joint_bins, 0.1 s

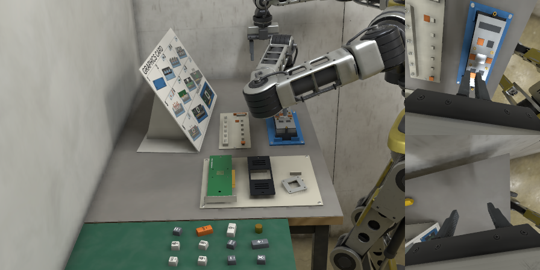R joints 94 32 -98 67 -85 85 -83, 560 -214 121, 0 0 -100, -88 -48 0, 67. L joints 67 39 -76 122 -106 99 18, 349 116 77, 0 0 -100, -88 -48 0, 12. Torso joints 435. Base. Camera -186 1391 722, 48 -75 -46, -86 -51 -7

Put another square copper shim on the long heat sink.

128 128 128 128 128 128 128 154 126 128 126 127 125 126 127 0 128 128 128 128
